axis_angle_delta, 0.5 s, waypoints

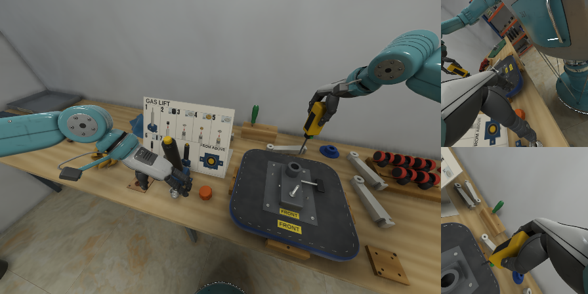R 579 -316 1075, 2 -4 -100, 100 6 1, 35, tips 17 21 124, 23 71 125, 5 71 126. L 369 152 982, 0 0 -100, 12 99 0, 96, tips 15 12 123, 21 -106 124, 4 -106 125. Base. Camera 161 0 1339, 72 1 -69, 1 -100 0

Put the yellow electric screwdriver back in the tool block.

right position: 0.0 0.1 0.1; rotation: -0.68 -0.72 -0.14 0.1; gripper: 2.0; thumb: 0.2 4.2 -1.8; index: -0.2 -2.2 -0.8; middle: 0.0 -2.0 -0.8
left position: 0.0 0.0 0.0; rotation: -0.27 0.91 -0.32 0.1
base: 7.7 -1.6 12.9
